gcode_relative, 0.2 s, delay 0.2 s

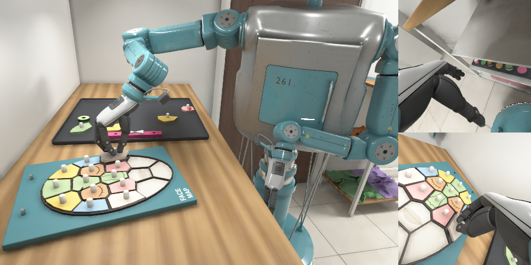R 475 -423 851, 1 0 -100, 75 -66 0, 3, tips 15 37 125, 24 55 126, 6 57 125. L 267 -21 654, -14 0 -99, -99 0 14, 96, tips 15 12 123, 21 -106 124, 4 -106 125. Base. Camera 975 -53 1181, -87 -26 -42, -31 95 6

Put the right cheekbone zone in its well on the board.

T1 G91 G1 X-0.1 Y-0.2 Z-4.3 A0.0 B0.0 C0.0 S0.0
